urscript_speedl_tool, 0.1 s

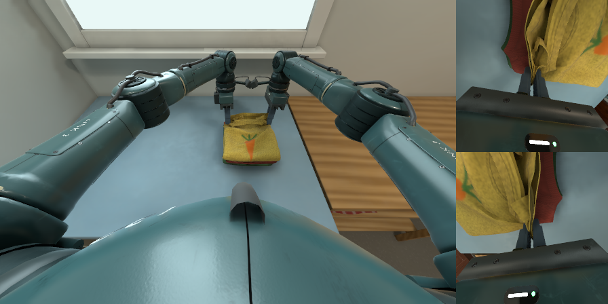R 166 408 483, -6 98 -17, -3 17 99, 7. L 0 408 485, 5 98 -18, 0 -18 -98, 7. Base. Head 5 52. Camera 477, 0 79 62, 100 0 0

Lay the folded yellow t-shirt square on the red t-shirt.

speedl(in_tool([-0.004, 0.012, 0.016, 0.00, 0.00, 0.00]), a=5) # right
rq_move(243) # right
speedl(in_tool([-0.002, -0.017, 0.017, -0.03, 0.00, 0.00]), a=5) # left
rq_move(242) # left
set_base([0.000, 0.000, 0.00])
set_head([0.00, 0.00])
